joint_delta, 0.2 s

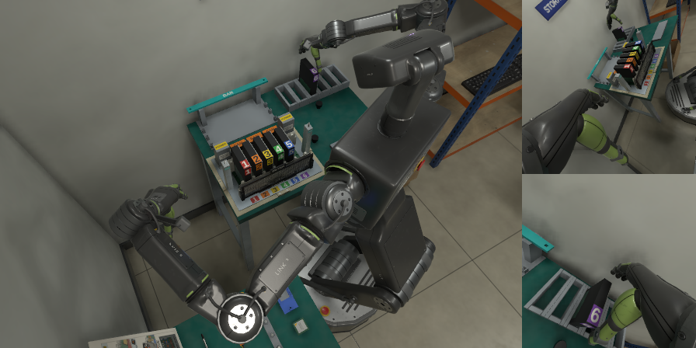R joints 108 70 -121 109 -126 59 -106, 501 -380 139, 0 1 -100, 93 -37 0, 96, tips 15 -18 120, 21 112 121, 4 112 122, -12 113 119, -28 107 101. L joints 134 97 -114 98 -60 89 127, 346 446 271, -1 -1 -100, -49 87 -1, 96, tips 15 12 123, 21 -106 124, 4 -106 125, -13 -107 122, -28 -104 102. Torso joints 461. Base. Camera -106 602 1136, 36 -39 -85, -76 -65 -2

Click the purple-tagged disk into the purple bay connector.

R509498489500498497504500t500499500i500500499r500500500l499503498 B500500500
